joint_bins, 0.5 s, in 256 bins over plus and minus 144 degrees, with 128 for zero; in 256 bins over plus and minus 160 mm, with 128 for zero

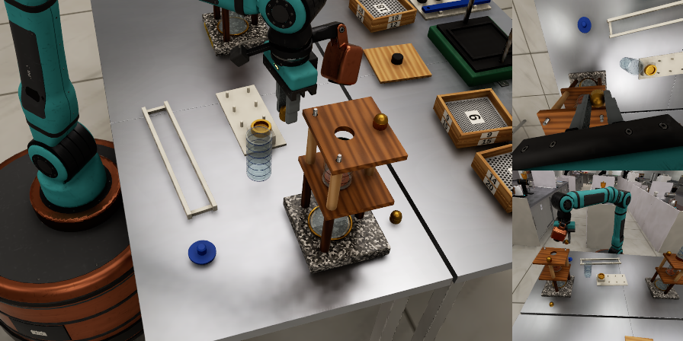R joints 64 4 86 0 89 -51, 347 -576 324, 0 0 -100, 21 98 0, 24. Base. Camera -143 -1150 1008, 39 54 -75, 81 -59 0

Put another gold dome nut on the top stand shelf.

126 131 124 128 129 127 31 128 128 128
